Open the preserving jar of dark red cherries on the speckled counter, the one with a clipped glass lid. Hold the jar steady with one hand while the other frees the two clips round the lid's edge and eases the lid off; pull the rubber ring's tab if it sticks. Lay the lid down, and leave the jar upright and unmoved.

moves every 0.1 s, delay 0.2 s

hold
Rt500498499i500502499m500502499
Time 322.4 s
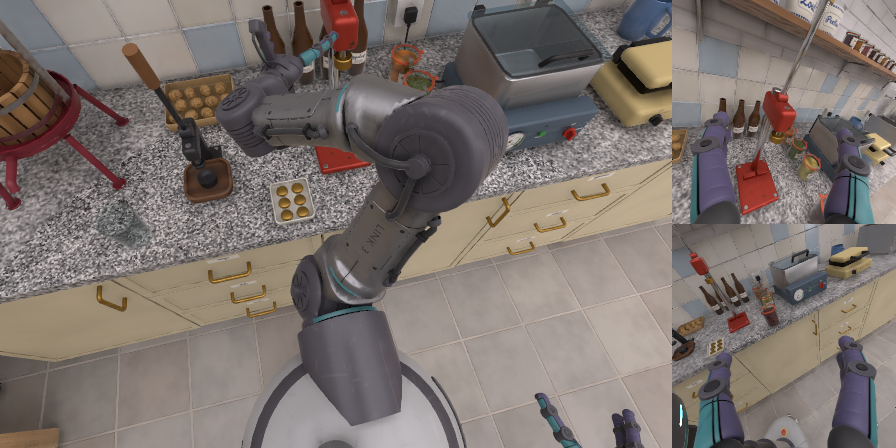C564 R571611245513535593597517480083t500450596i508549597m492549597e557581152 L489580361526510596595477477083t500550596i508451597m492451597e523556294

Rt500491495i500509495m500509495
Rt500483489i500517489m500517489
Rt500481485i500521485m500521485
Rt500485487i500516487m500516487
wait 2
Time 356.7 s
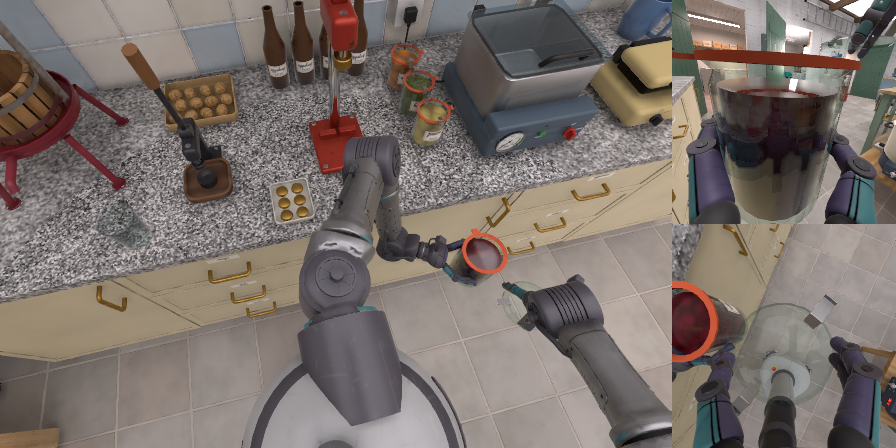C564 R587651283529593523562500422078t500453597i508542597m492542597e569590222 L572669314596495471471503404076t500538597i508450596m492450596e515619338

R521521493500511500500 L492502543500492500500
R521521492500512500500 L493502544500493500500i500522505m500527505
R521521492500512500500 L493503544500493501500
R521521493500512499500 L492503543500493500500
R521520493500511499500 L492502543500493500500
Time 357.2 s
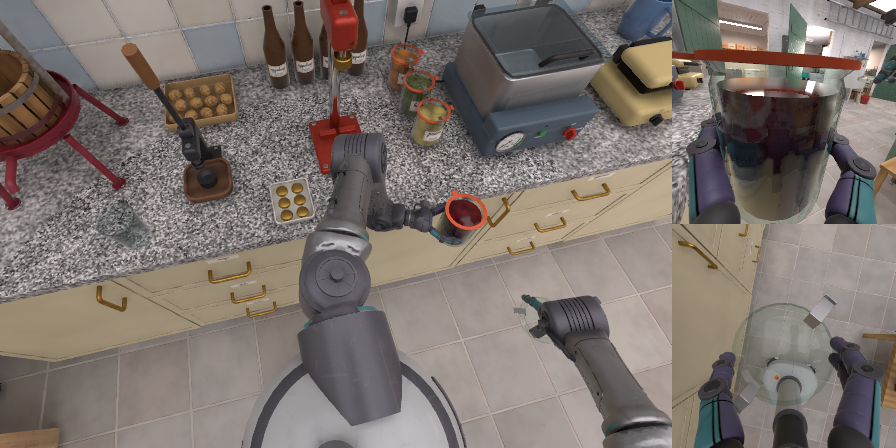C564 R597661279533593517546500411078t500453597i508542597m492542597e570597223 L569671336598496482482503402076t500538597i508450596m492450596e512619339

R521520492500511500500 L492502544500492500500
R519520492500511500500 L493503542500492501500
R512512495500507500500 L495504534501494501500
L496505525501496502500
L498506514500497503500
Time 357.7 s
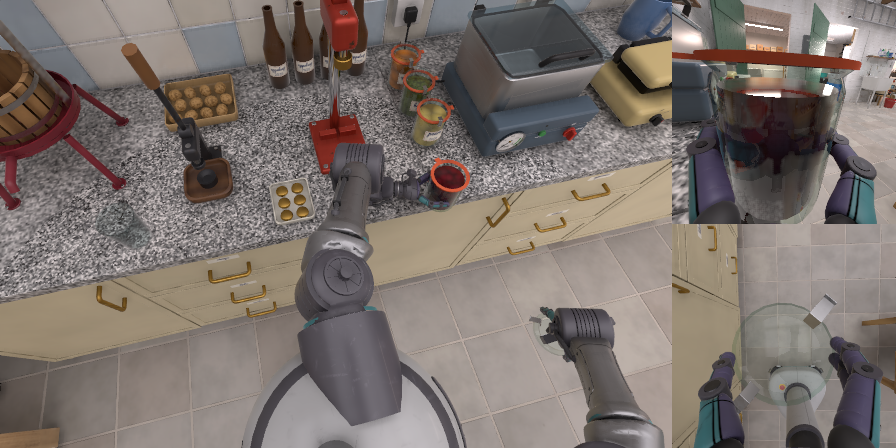C564 R609673275536593509525500403078t500453597i508542597m492542597e570611225 L564674361600497496496502400076t500538597i508450596m492450596e512627337

L500507505500498503500
L500507501500499503500
L499506500500500503500
L498503500
L497502499
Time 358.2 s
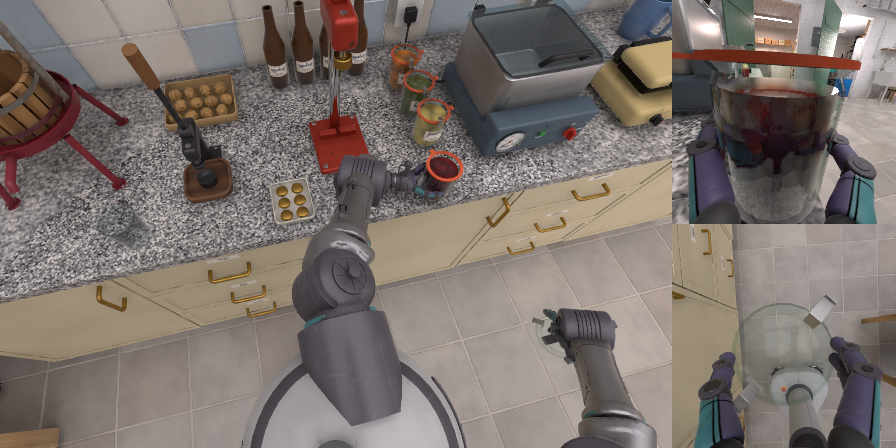C564 R609674275536593509525500403078t500453597i508542597m492542597e570611225 L564678367600502500500502400076t500538597i508450596m492450596e513631335

L498501499
hold
Rt500528503i500477501
hold
L499502499t500468495i500517505m500520505
Lt500489500i500506502m500507502
Lt500501500i500500501m500500501
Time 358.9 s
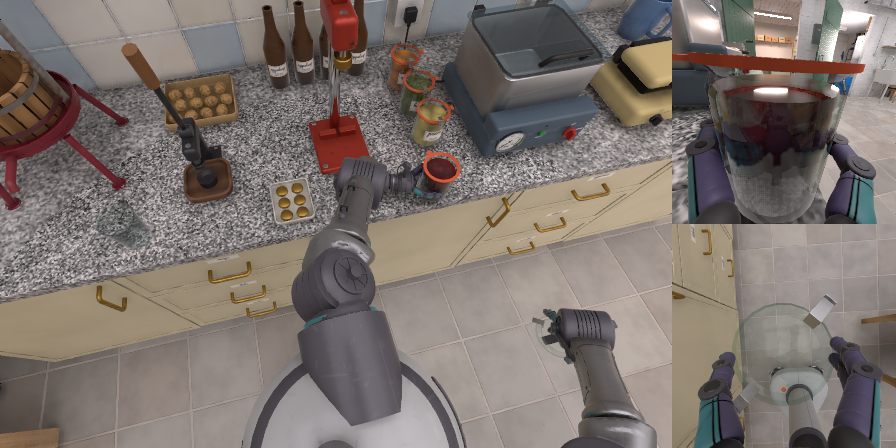C564 R609674275536593509525500403078t500453597i508542597m492542597e570611226 L563678367600502499499502400076t500538597i508450596m492450596e513632335

Li500500501m500500501
Lt500501500i500500501m500500501
Li500501500m500501500
L499500499t500502500i500500499m500500499
R500500500 Lt500508500i500497497m500497497
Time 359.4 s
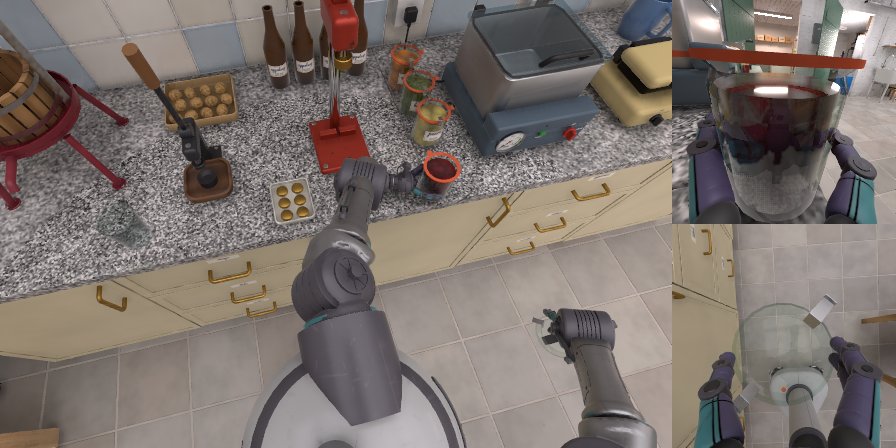C564 R609673275536593509525500403078t500453597i508542597m492542597e570611226 L563679367600503499499503400083t500541597i508446594m492446595e513632335

Lt500515496i500493494m500492494
Lt500514495i500492495m500492495
Li500496498m500495497
Li500500501m500499500
Lm500502501
Li500503502m500503502
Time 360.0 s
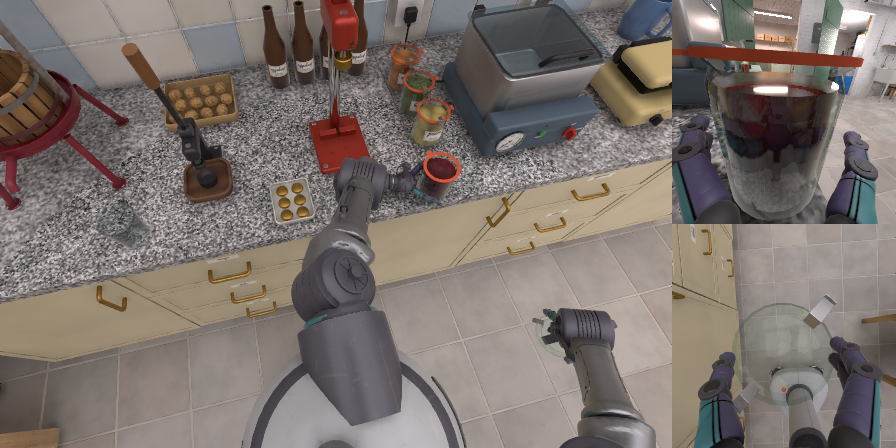C564 R609674275536593509525500403078t500453597i508542597m492542597e570612226 L563679367600503499499503400083t500557592i508439589m492439589e513632335

L500499500i500503502m500503502
Rt500527504i500476501m500476501 L500499501m500503502
L498498502
L487496501500500503500
L475494500500500506500
L469492500499500507500
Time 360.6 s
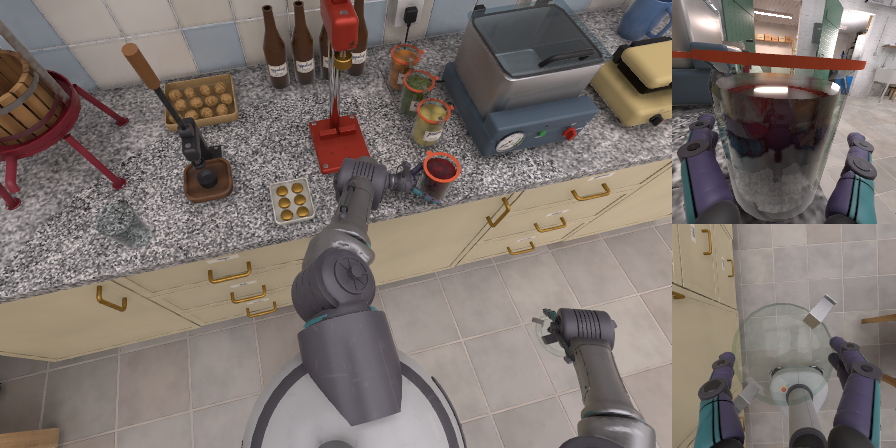C564 R609674275536593509525500403078t500452597i508542597m492542597e570612226 L562678367600503499499502400083t500558592i508443592m492443592e512630336

L470490501498500506500
L477488502499500507500
L483486501499500508500
L486486498498500508500
L488488496498501508500e437498491
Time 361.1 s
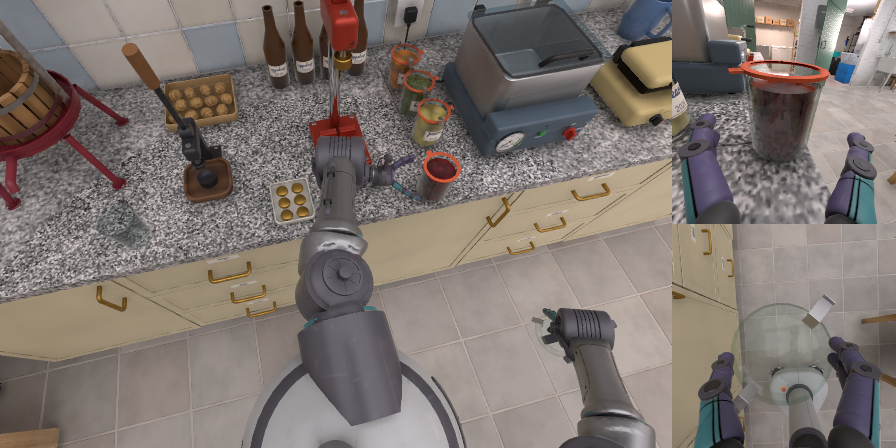C564 R609674275536593509525500403078t500452597i508541597m492541597e570612226 L548674368599516500499501400083t500558592i508443592m492443592e499617341

L490485497499501509500
L487477503502500511500
L488475502502500512500
Re500499500 L487471501501500514500e476478489
L485467500501500516500
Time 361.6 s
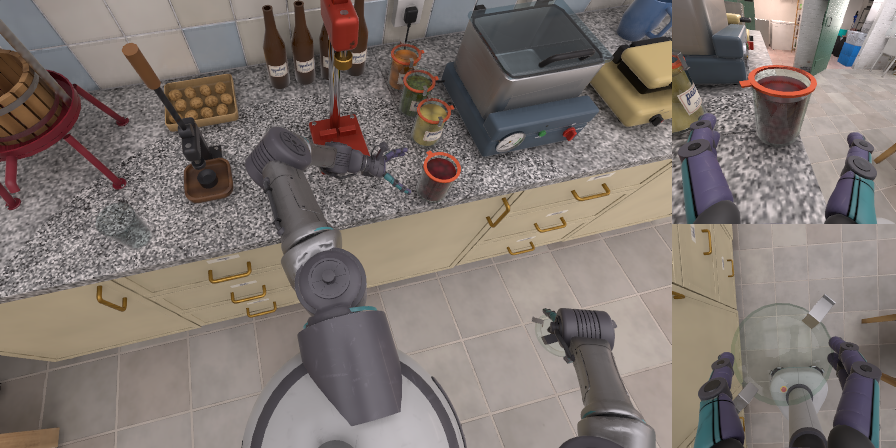C564 R609674275536593509525500403078t500452597i508541597m492541597e570612226 L542665368594533499499499400083t500558592i508443592m492443592e474613335

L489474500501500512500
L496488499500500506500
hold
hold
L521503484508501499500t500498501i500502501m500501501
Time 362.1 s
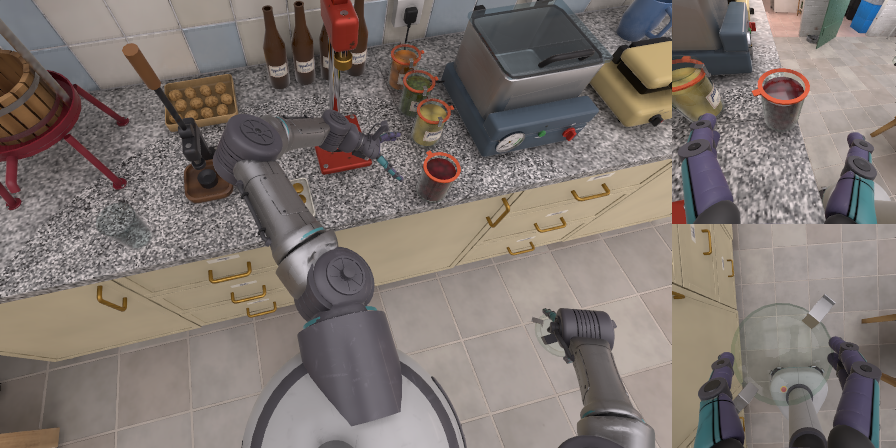C564 R609674275536593509525500403078t500452597i508541597m492541597e570612226 L537655368586551500500500400083t500558592i508443592m492443592e469604332

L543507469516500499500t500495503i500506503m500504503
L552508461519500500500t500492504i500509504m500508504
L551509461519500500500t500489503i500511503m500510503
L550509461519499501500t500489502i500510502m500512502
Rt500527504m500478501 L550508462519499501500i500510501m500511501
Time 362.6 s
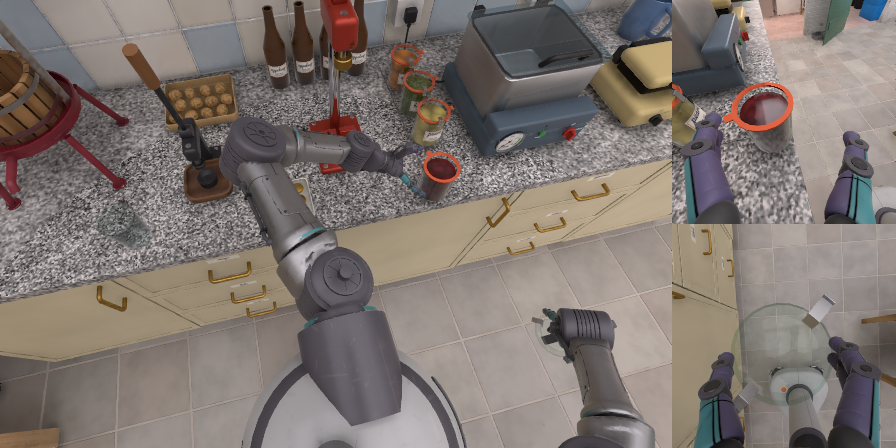C564 R609674275536593509525500403078t500452597i508541597m492541597e570612226 L554658355587549510499522402083t500552595i508449595m492448595e473610334

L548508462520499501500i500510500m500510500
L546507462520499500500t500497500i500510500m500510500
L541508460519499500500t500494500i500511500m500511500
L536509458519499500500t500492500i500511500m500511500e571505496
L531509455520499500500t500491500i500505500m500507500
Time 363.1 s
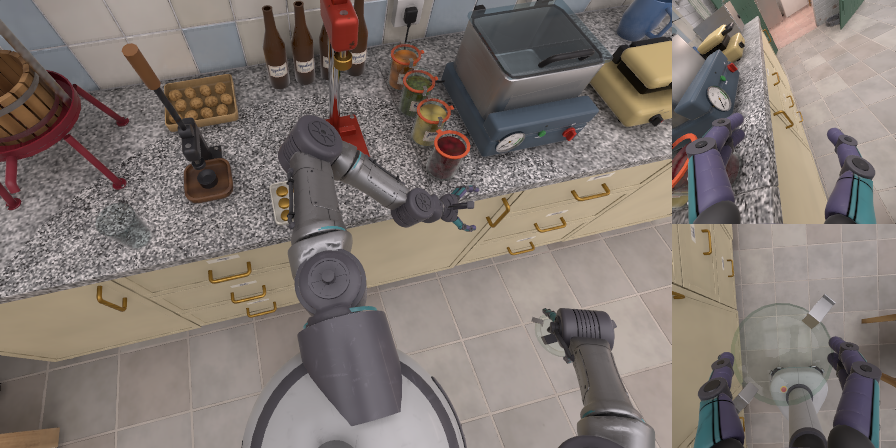C564 R609674275536593509525500403079t500452597i508541597m492541597e570612226 L579662335586543528500554416065t500541596i508465597m492465597e503613341

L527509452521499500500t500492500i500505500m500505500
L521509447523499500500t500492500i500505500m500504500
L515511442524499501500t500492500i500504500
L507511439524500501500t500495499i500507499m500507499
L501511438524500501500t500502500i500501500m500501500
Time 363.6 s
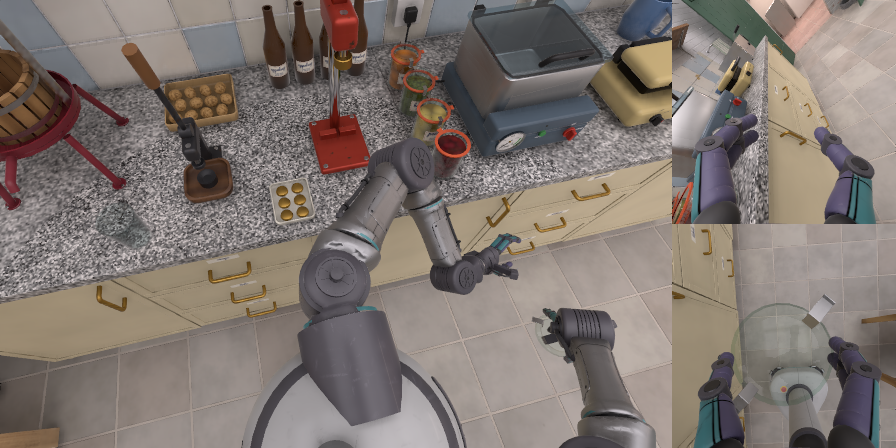C564 R609674275536593509525500403079t500452597i508541597m492541597e570611226 L593667309586529543501582443042t500529596i508475597m492475597e538622326

L498511437523499500500t500501500e530531441
L497511437523499500500t500497500i500501500m500501500e520531438
L496510438522500500500t500497500i500499500m500499500e502540445
L496509443521500500500e486546453
L496507464515499501500t500499500e486532469
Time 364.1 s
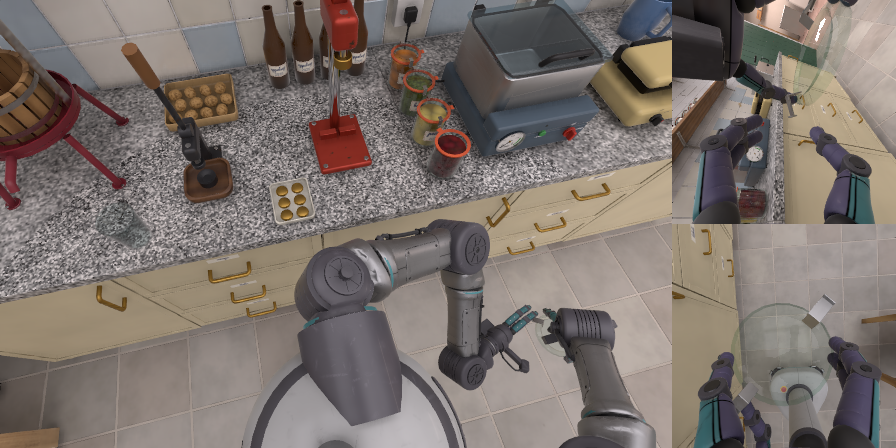C564 R609674275536593509525500403079t500452597i508541597m492541597e570611226 L593673276585508552501599483036t500525596i508478596m492478597e551639296

L498503486e494512487
L500500497
hold
hold
hold
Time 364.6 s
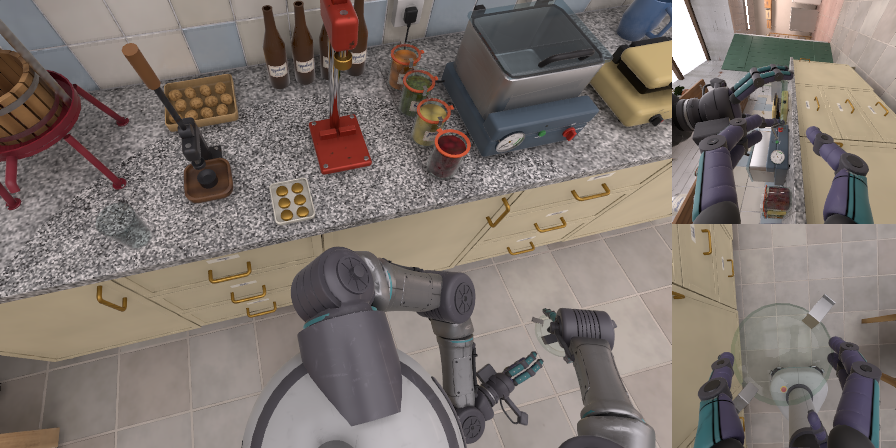C564 R609674275536593509525500403079t500452597i508541597m492541597e570612226 L592675264584500553500600500036t500524596i508477596m492477597e547647288

L507500505
L513500509
L515499510
L515499510
L515500511
L515500510
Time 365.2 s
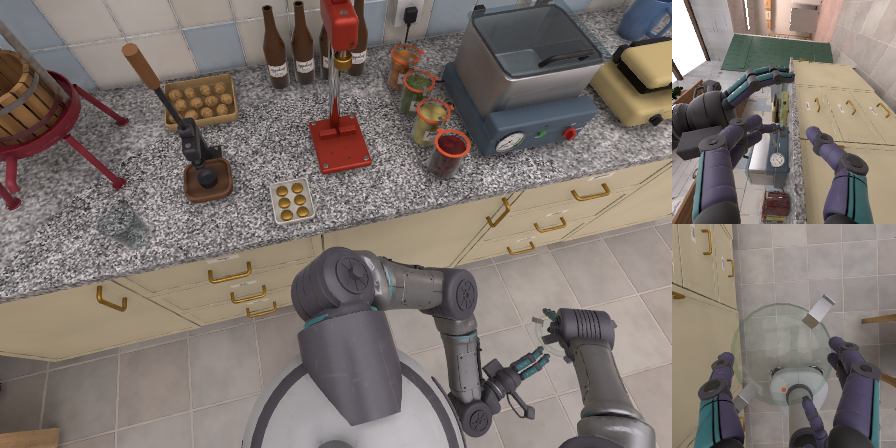C564 R609674275536593509525500403079t500452597i508541597m492541597e570612226 L597675267585500553500600500036t500524596i508477596m492477597e548645290

Rt500526504 L509499506
hold
L500500500
hold
hold
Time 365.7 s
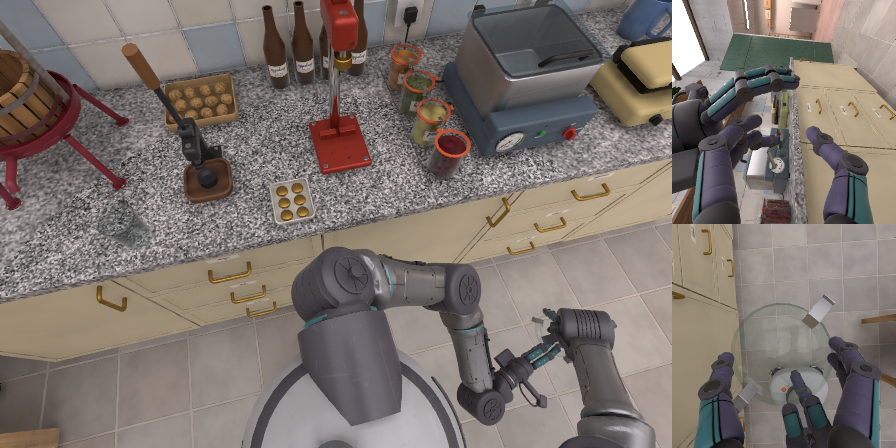C564 R609674275536593509525500403079t500452597i508541597m492541597e570612226 L602675270585500553500600500036t500524596i508477596m492477597e549644290

Lt500498500i500502500m500502500
Lt500495500i500505500m500505500
Lt500495500
Lt500494500i500505500m500505500
Lt500494500i500505500m500505500
Lt500494500i500505500m500505500
Lt500494500i500505500m500505500
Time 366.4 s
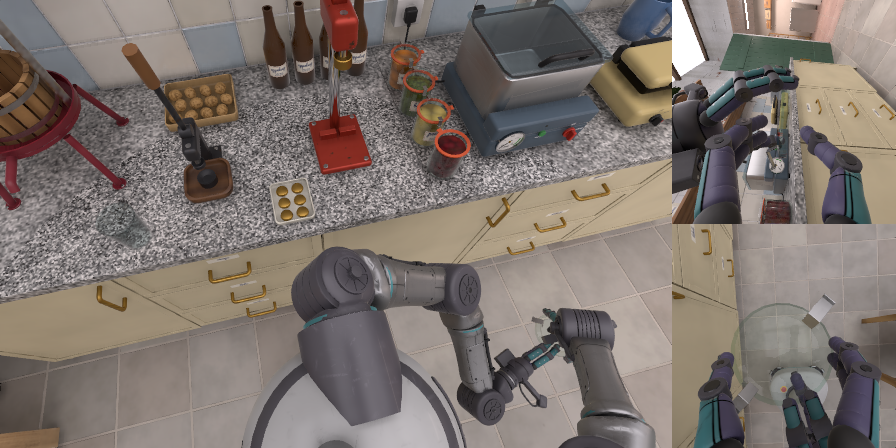C564 R609674275536593509525500403079t500452597i508541597m492541597e570612226 L602675270585500553500600500023t500517596i508483597m492483597e549644290

Lt500494500i500505500m500505500
Lt500494500i500505500m500505500
Lt500494500i500505500m500505500
Lt500494500i500505500m500505500
Lt500499500i500501500m500505500
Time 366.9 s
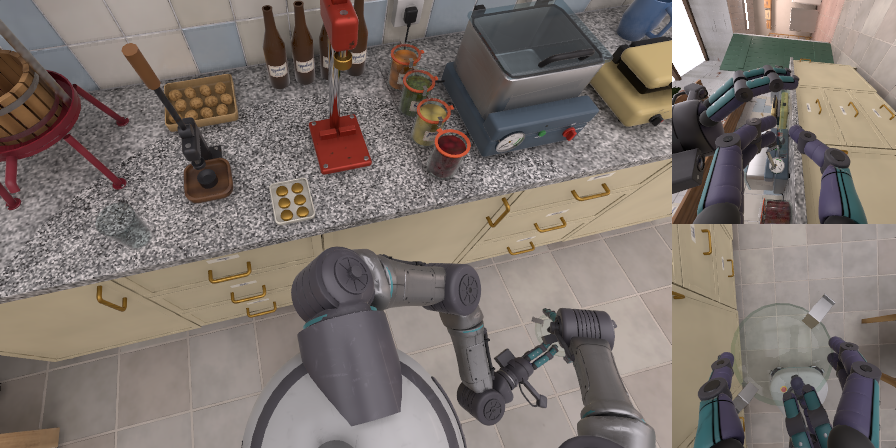C564 R609674275536593509525500403079t500452597i508541597m492541597e570612226 L602675270585500553500600500008t500509597i508489597m492490597e549644290

Lt500492496i500506498m500505498
Lt500480487i500515492m500515492
Lt500471476i500523486m500522486
Lt500471474i500525484m500524484
Lm500524484
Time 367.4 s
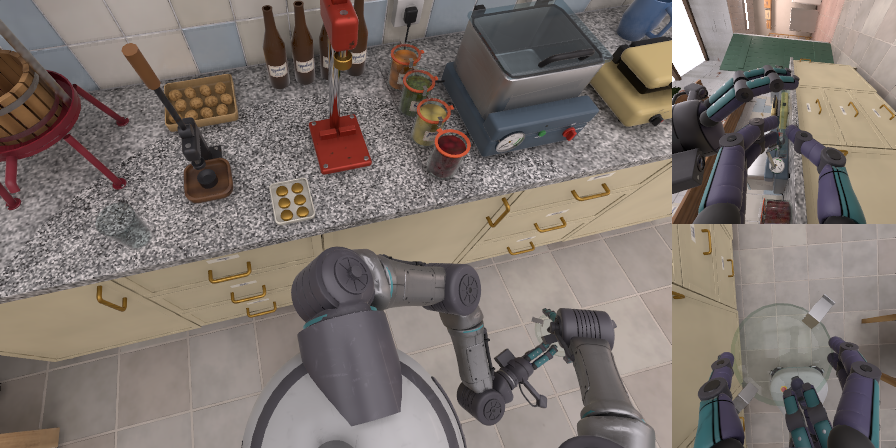C564 R609674275536593509525500403078t500452597i508541597m492541597e570612226 L602675270585500553500600500003t500506596i508491596m492492597e549644290

Lt500472476
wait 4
L499500499
hold
L499499499
hold
Rt500525504i500476501m500477501
Rt500518504i500482501m500483501
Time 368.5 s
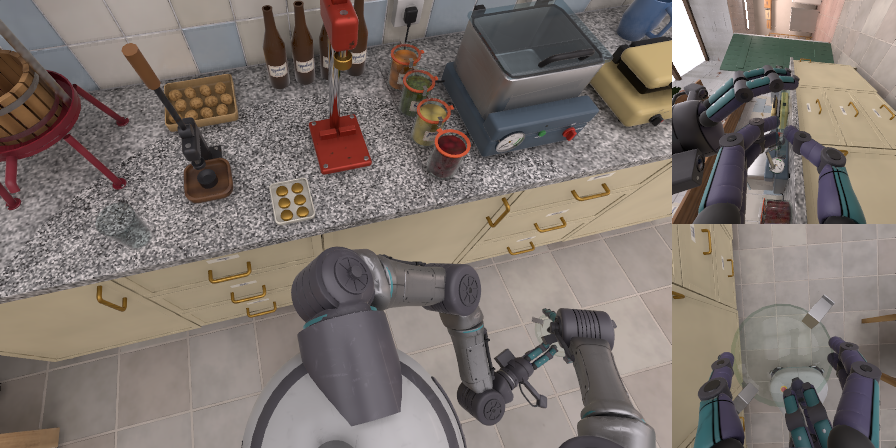C564 R609674275536593509525500403078t500452597i508541597m492541597e570611226 L602675270585500553500600500003t500505595i508491596m492492597e549644290

Rt500506502i500494501m500494501 L499500499
Rt500499500i500501500m500501500 Lt500473477m500525483
hold
Ri500501500m500501500
Rt500499499i500501500
Rt500497498i500503500m500503500
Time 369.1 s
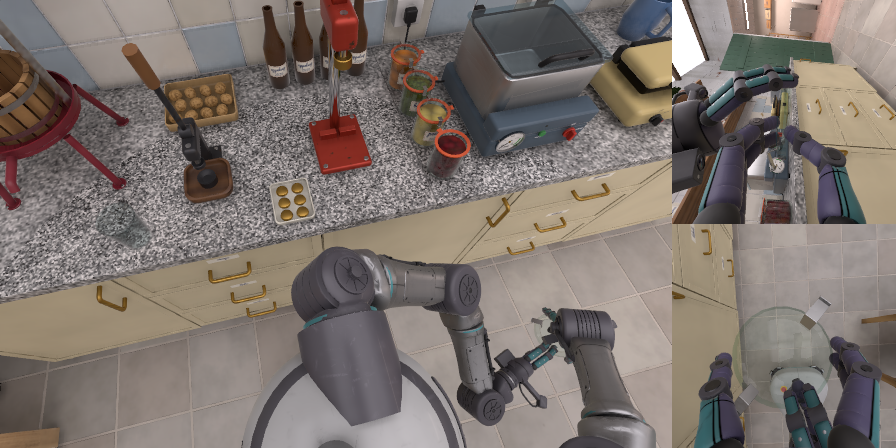C564 R610674275536593509525500403082t500450596i508543597m492543597e570611226 L602675270585500553500600500003t500505595i508491596m492492596e549644290

Rt500493496i500508499m500509498
Rt500490494i500513495m500513495
Ri500511495
Rt500496497
Rt500499499m500503498
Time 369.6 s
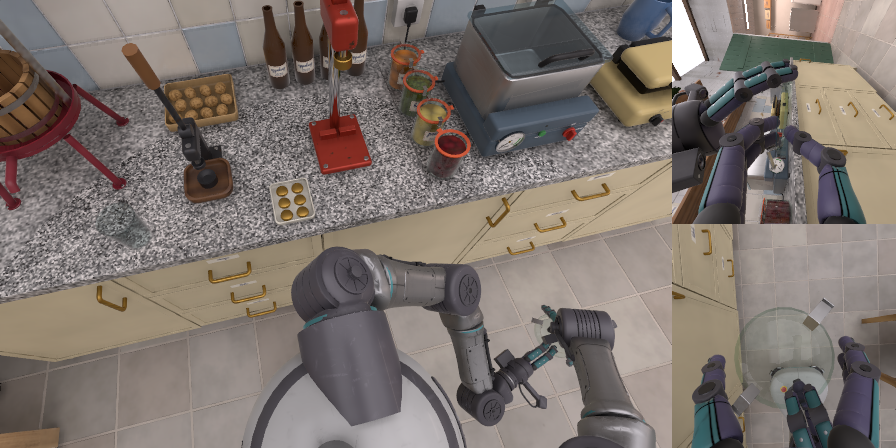C564 R609674275536593509525500403083t500444593i508551596m492552595e570611226 L602675270585500553500600500003t500505595i508491596m492492596e549644290

Rt500501501i500502499
hold
hold
Rt500501500
hold
Lt500473479i500525484
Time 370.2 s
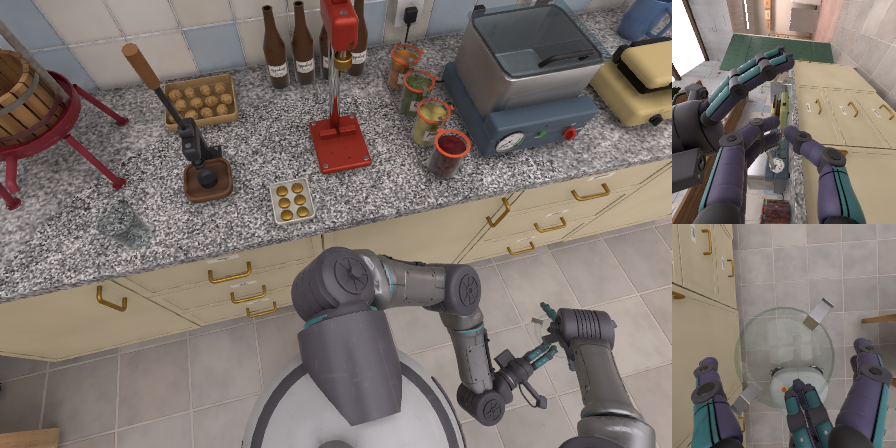C564 R609674275536593509525500403083t500442591i508558592m492558591e570612226 L602675270585500553500600500003t500505595i508491596m492492596e549644290

R499497500
R494486498
R490474497
R488468496
R488469497
R492481498
R497493499
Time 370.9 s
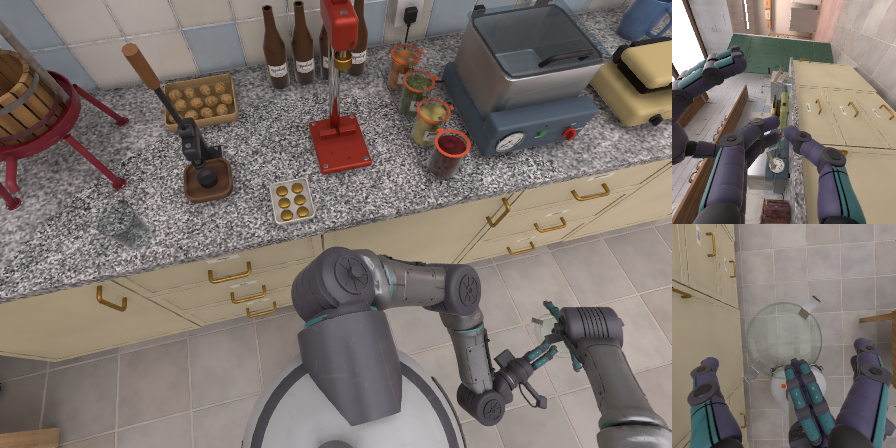C564 R605663274536593509525500403083t500441591i508558592m492558591e571599222 L602675270585500553500600500003t500506595i508491596m492492596e549644290

hold
hold
R499500500 L494500509500497500500
L487501519500494500500
L479503529500491500500
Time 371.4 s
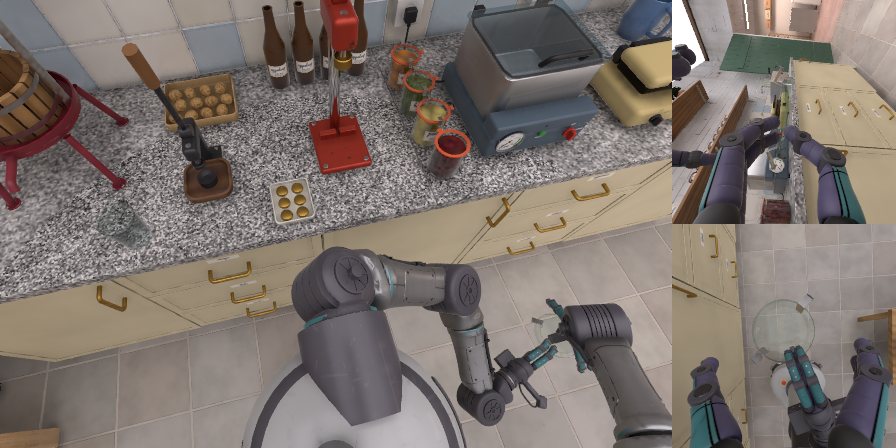C564 R604660274536593509525500403083t500441591i508558592m492558591e571597222 L602675270584500554500600500003t500506595i508491596m492492596e549644291

L474504536500488500500e488506524
L473504539500487500500e477514528
L472503539500487500500e467520528
L471503539501487499500e461521525
L470503538501486499500e460519521
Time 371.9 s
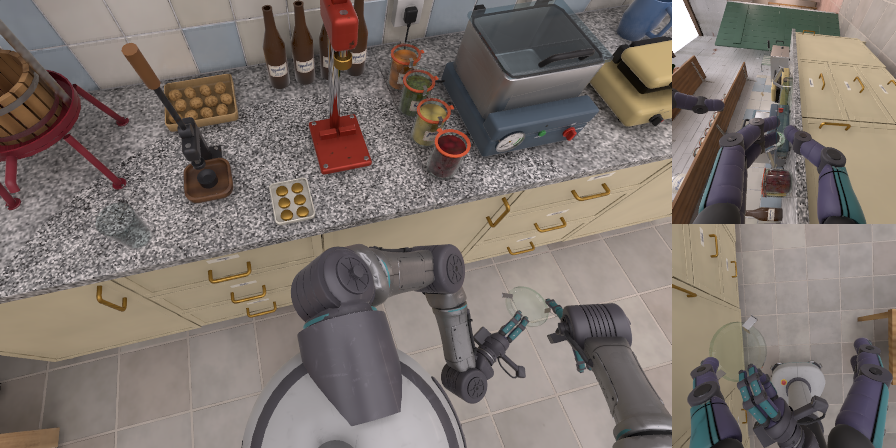C564 R604660274536593509525500403083t500441591i508558592m492558591e571597222 L590677288573501569500600499003t500506595i508491596m492492596e539650304

L469503537501486500500e462515518
L468504537500487500500e464510517
L467504537500487500500i500525483m500525482e465506515
L466504537500486500500e465504512
L466504536500486500500e467503510
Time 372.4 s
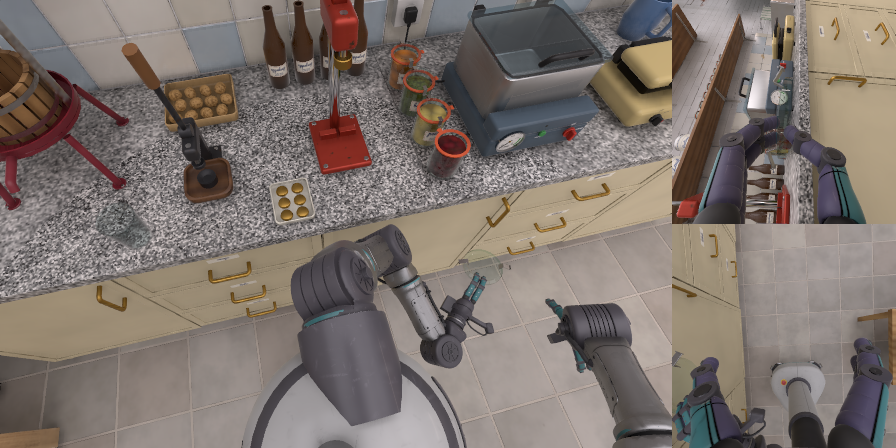C564 R604660274536593509525500403083t500441591i508558592m492558591e571597222 L573679309554500584500600500003t500506595i508491596m492492596e519656314

L465504534500486500500e469501509
L465504533501486500500e471499508
L465503533501486499500e473496507
L464504532500486500500e474495506
L463504531500486500500e475495505
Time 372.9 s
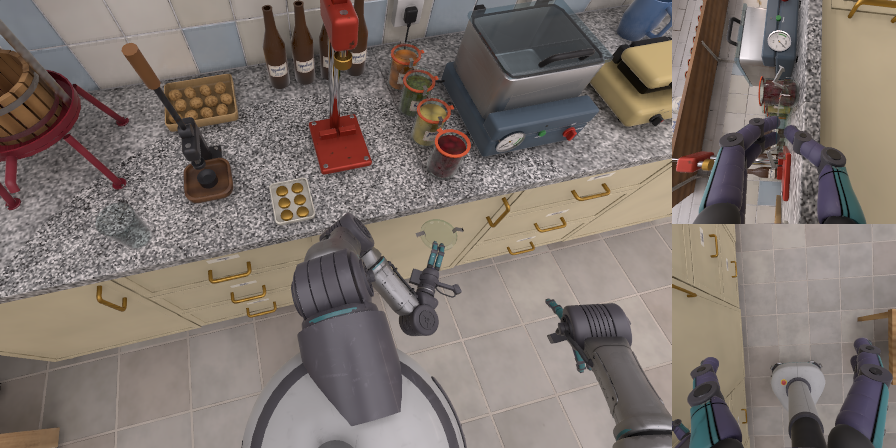C564 R604660274536593509525500403083t500441591i508558592m492558591e571597222 L555681328530500595500600501003t500506595i508491596m492492596e503656320

L463504530500486500500e477494505
L464505528500486500500e481493505
L472509522500489500500e487496502
L481513515500492500500
L490514507
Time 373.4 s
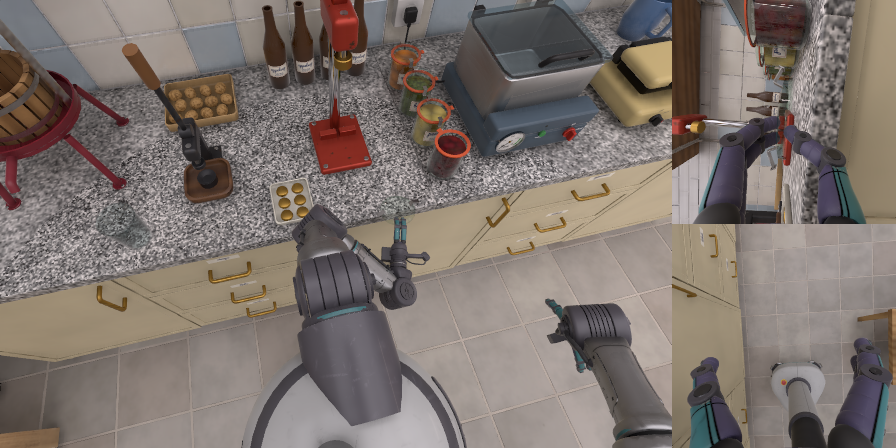C564 R604660274536593509525500403083t500441591i508558592m492558591e571598222 L536684344506500600500600500003t500506595i508491596m492492596e492653322

L497513502
L500511500t500474480
L501508500
L500504499
L500502499
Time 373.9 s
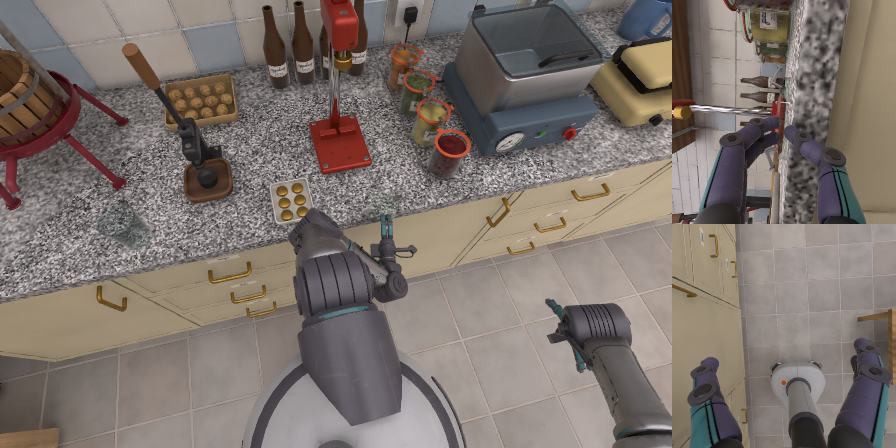C564 R604660274536593509525500403083t500441591i508558592m492558591e571597222 L532691347501500600500600500003t500506596i508492596m492492596e492655320

hold
L500501500
Lt500478486i500519490m500521488
Lt500492496i500507497m500508497
Lt500501500i500500501m500500501
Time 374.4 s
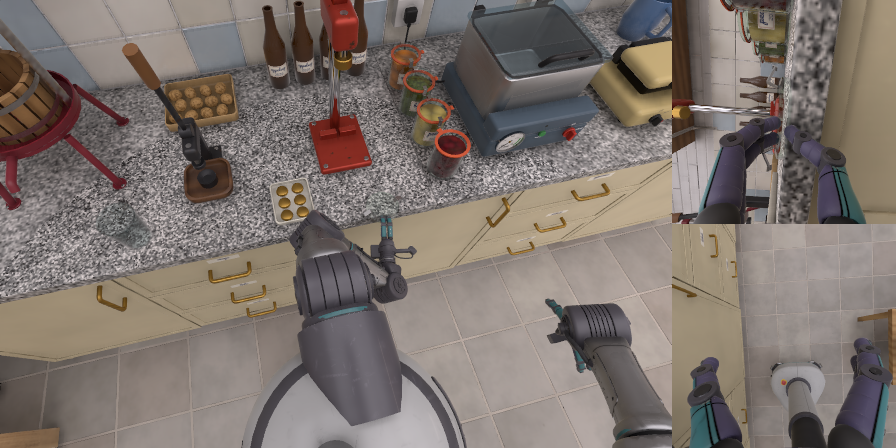C564 R604660274536593509525500403083t500441591i508558592m492558591e571598222 L532691347501499600500600501003t500506596i508492596m492492596e492655320

Li500499500m500499500
Lt500501500
Li500501499m500501499
Lt500503500i500499499m500499499
L500500500t500508500i500494500m500495500
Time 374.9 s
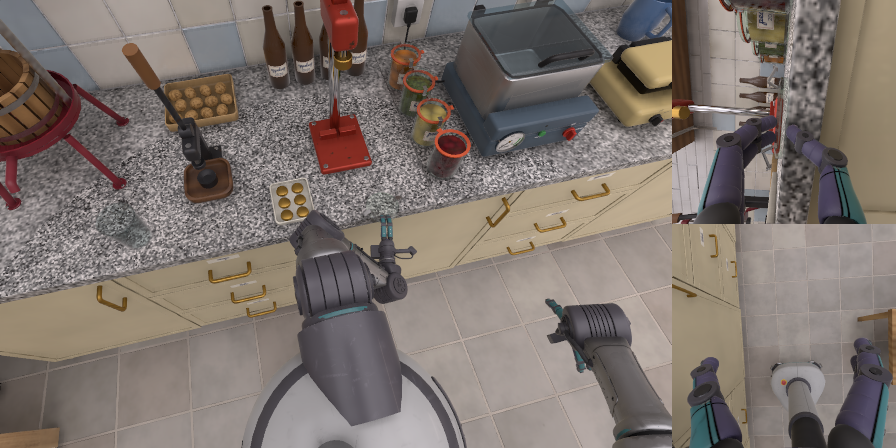C564 R604660274536593509525500403083t500441591i508558592m492558591e571598222 L532691347501499600500600501008t500507596i508489597m492488597e492655320

Lt500512500i500489500m500490500
Lt500513500i500487500m500487500
Li500492500m500492500
Li500497500m500497500
hold
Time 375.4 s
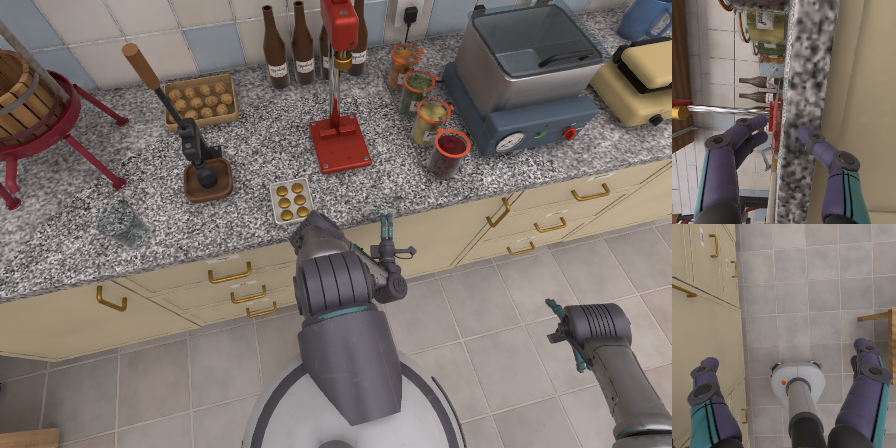C564 R604660274536593509525500403083t500441591i508558592m492558591e571597222 L532691347501500600500600500031t500520596i508477596m492478597e492655320

Lt500501500
L500500499
L500500492
L500499486499499500500
L500498484498499500500
L500497486496500500500e496502496
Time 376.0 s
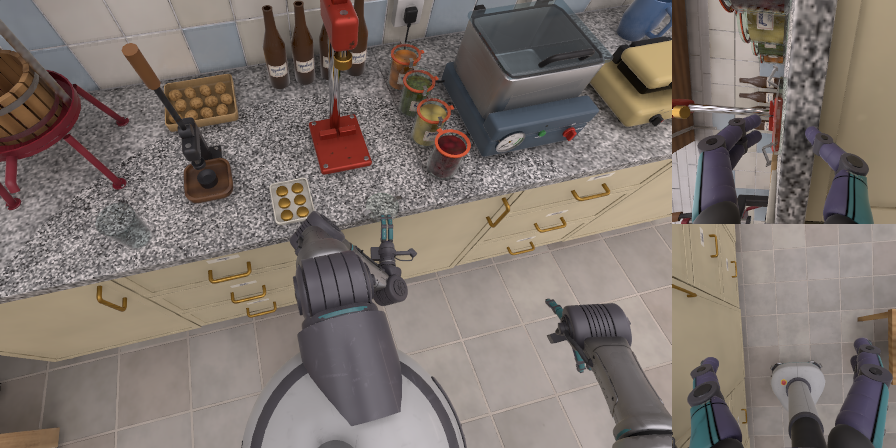C564 R604660274536593509525500403083t500441591i508558592m492558591e571598222 L532691344500500600500600500036t500524596i508476596m492477597e493656319

L500496493490500500500e492497502
L500494499484500500500
L500492502481500499500
L500492503481500499500e496479520
L500492504481500500500e501475523
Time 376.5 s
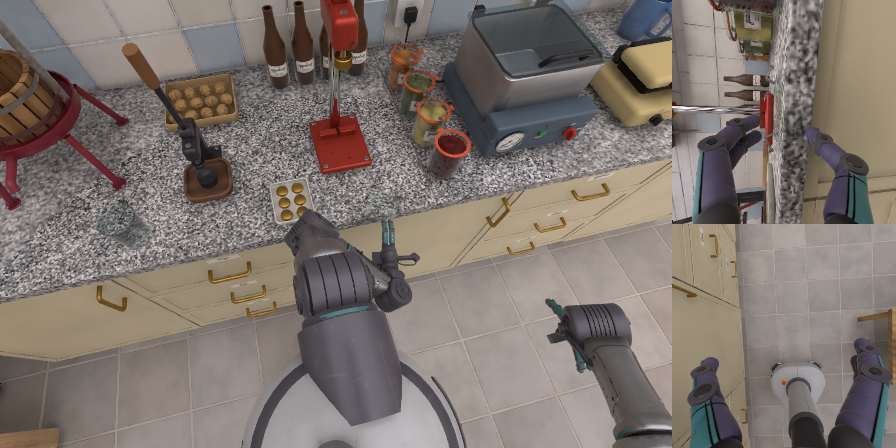C564 R604660274536593509525500403083t500441591i508558592m492558591e571597222 L532689341500521598500598479036t500524596i508476596m492477597e489653322

L500492504481500500500e503471524
L500492504480500500500e503468523
L500493505481500500500e504467521
L499495508487500500500e503471516
L499497511493500500500e502478510
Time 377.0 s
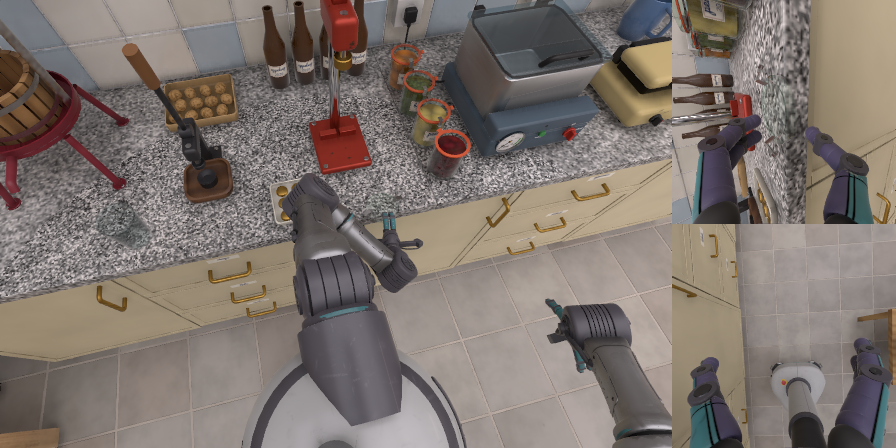C564 R604660274536593509525500403083t500441591i508558592m492558591e571597222 L532686342500551586500586449036t500524596i508476596m492477597e490641331

L500498514e502484507
L500500515e503486506
L500500516e503487505
L500500516e502489504
L500500516e502489504
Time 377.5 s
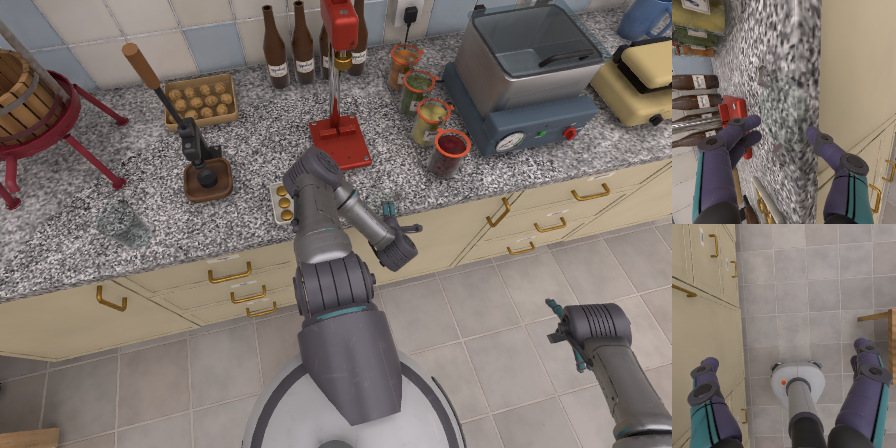C564 R604660274536593509525500403083t500441591i508558592m492558591e571598222 L532685350500559581500581441036t500524596i508476596m492477597e492629338

L500499515
L499500512
hold
Lt500493501
R500500502 Lt500491501
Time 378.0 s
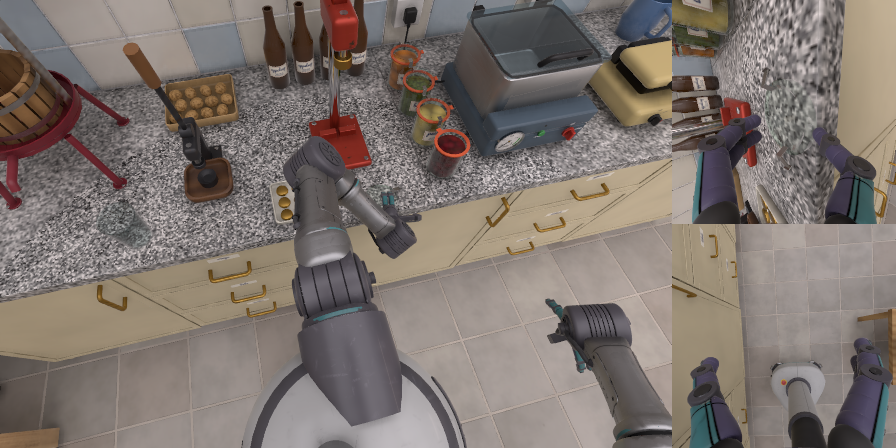C564 R604660274536593509525500403083t500441591i508558592m492558591e571598223 L532685355501560580500580440042t500530595i508476596m492477597e493625340

L499501506502500500500t500495501i500496500m500496500
L501493499501499498500t500498501i500493500m500492500
L504484492500498494500t500502501i500490500m500489500
L508477491499496484500t500508501i500489500m500488500
L512474496499494475500t500513500i500488500m500488500
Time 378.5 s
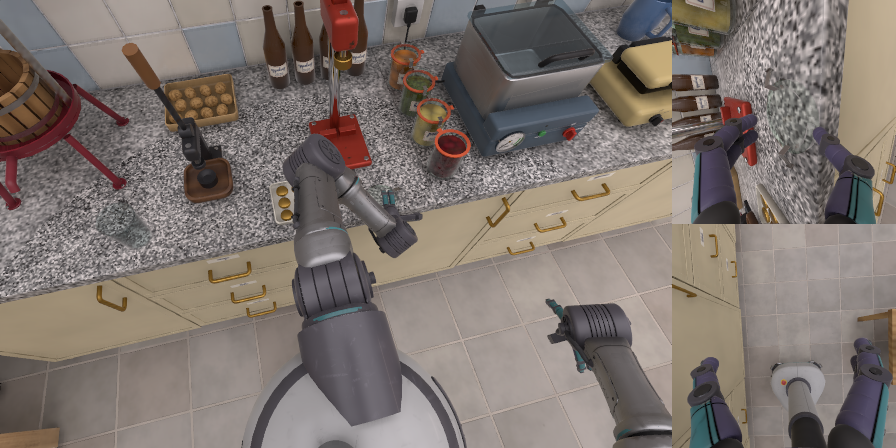C564 R604660273536593509525500403083t500441591i508558592m492558591e571597221 L533681352502561579504579439048t500529596i508470597m492470597e492622339

R500499500 L517476503499492471500t500514499i500488500m500488500
L520479507498492470500t500512499i500488500m500489500
L521484507498492470500t500510498i500489498m500489498
R500500499 L520488507499492470500t500512496i500490496m500490496
L520491508498492470500t500508497i500493497
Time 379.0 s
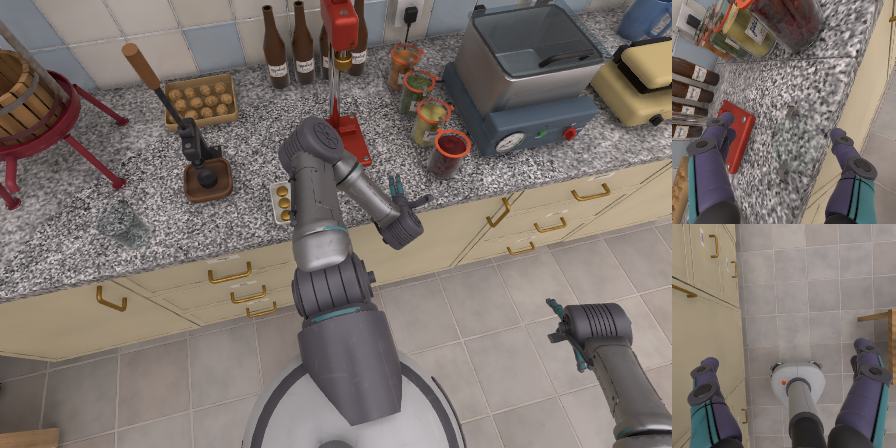C564 R604660274536593509525500403083t500441591i508558592m492558591e571597222 L542670354522558579550563440083t500548596i508452596m492452597e492614340

L521492509498492471500
L522492509498492471500m500498499
L522492509499492470500
L522492509499492470500
L521493509498493472500
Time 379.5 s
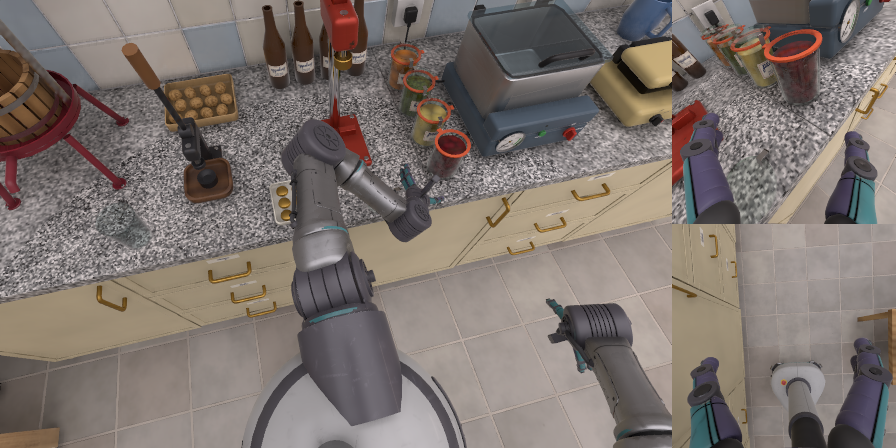C564 R604660274536593509525500403083t500441591i508558592m492558591e571597222 L554665358538544581583524449083t500556593i508445593m492445593e493618340

L514495506499496482500
hold
hold
hold
L505514512506499497500t500497501i500503501m500502501e509512498
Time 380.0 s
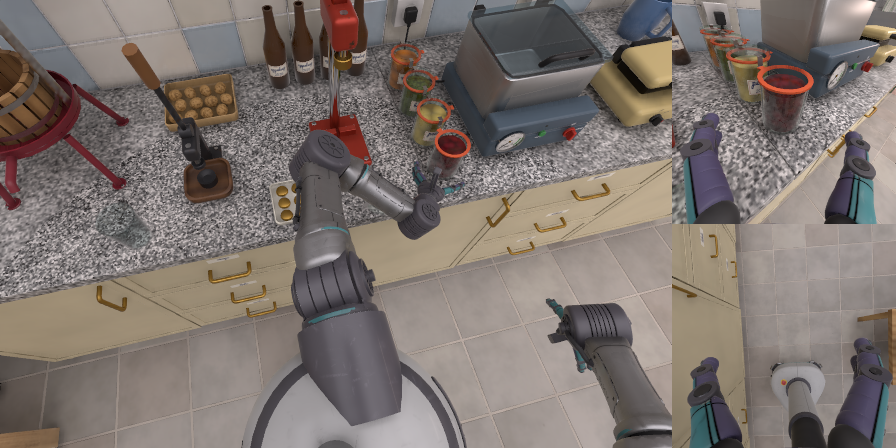C564 R604660274536593509525500403083t500441591i508558592m492558591e571598222 L560663361543534583589499454083t500556593i508445593m492445593e495622340

L511527524512499494500e515530493
L515529527514500494500t500498501i500502501e517534490
L513525526512500495500m500501501
L511516522508500497500m500501501
L509509520504500499500
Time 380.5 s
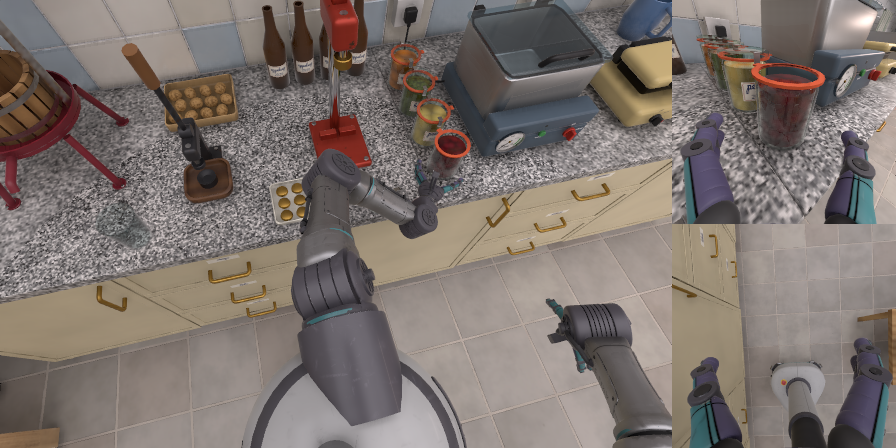C564 R604660274536593509525500403083t500441591i508558592m492558591e571598222 L566674372544516588589500455083t500553594i508447594m492446594e502634336

L509506519502500499500
L509505519502500499500
L509505519502500499500
L509504518502500499500
L506502511
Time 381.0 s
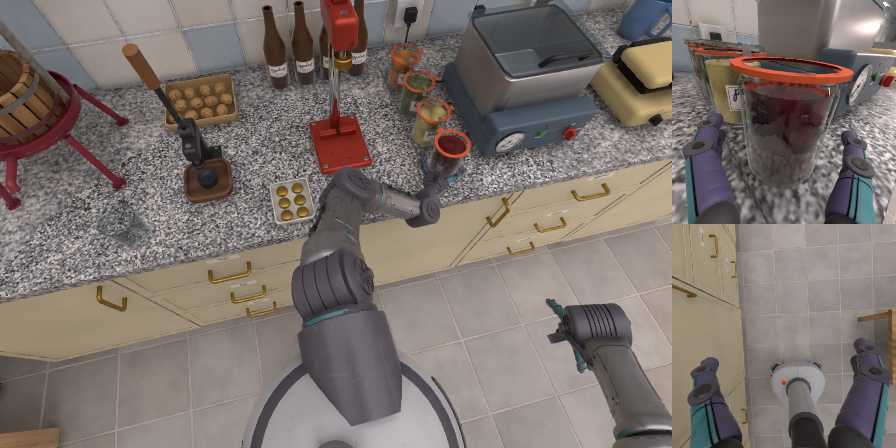C564 R604660274536593509525500403083t500441591i508558592m492558591e571598222 L571678382545510589589501455083t500553594i508447595m492447595e509640332

hold
L499500500
L499500500
hold
Lt500498501m500502501
